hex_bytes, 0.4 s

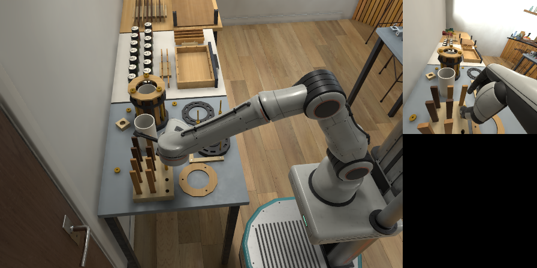R -138 925 712, -36 91 20, 36 -6 93, 26, tips 21 30 177, 22 94 178, 9 61 105, -15 57 94, -30 56 84. Base. Camera 1950, 0 77 64, 100 0 0

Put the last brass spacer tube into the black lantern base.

7CF7F287781381A7EAEA78018307F58047D77F6800800800800800800800800800800800800
